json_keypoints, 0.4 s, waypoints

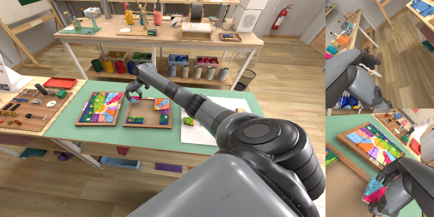R 691 -179 57, -1 0 -100, 51 86 0, 48, tips 17 15 124, 27 80 125, 6 78 125, -14 42 57. L 483 477 309, 0 1 -100, -39 -92 -1, 96, tips 17 13 122, 29 -106 123, 6 -107 125, -18 -107 121. Base. Head -31 50. Camera 116 -40 632, 54 -33 -77, -52 -85 0
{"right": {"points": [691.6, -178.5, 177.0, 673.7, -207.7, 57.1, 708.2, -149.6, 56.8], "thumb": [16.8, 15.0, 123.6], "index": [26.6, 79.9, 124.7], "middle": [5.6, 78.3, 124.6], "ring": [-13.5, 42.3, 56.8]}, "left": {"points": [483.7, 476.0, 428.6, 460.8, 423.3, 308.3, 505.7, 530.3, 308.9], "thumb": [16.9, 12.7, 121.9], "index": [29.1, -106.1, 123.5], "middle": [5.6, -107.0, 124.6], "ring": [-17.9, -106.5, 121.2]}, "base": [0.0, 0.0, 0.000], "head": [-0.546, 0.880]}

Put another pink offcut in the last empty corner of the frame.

{"right": {"points": [692.0, -181.1, 165.5, 677.7, -204.2, 45.6, 705.0, -158.3, 45.4], "thumb": [17.7, 26.1, 122.6], "index": [26.7, 74.9, 124.4], "middle": [5.6, 72.0, 123.4], "ring": [-13.3, 41.5, 57.2]}, "left": {"points": [483.8, 476.3, 428.5, 460.9, 423.6, 308.2, 505.8, 530.6, 308.7], "ring": [-18.0, -107.0, 121.0]}, "base": [1.0, 0.0, 0.000], "head": [-0.534, 0.878]}
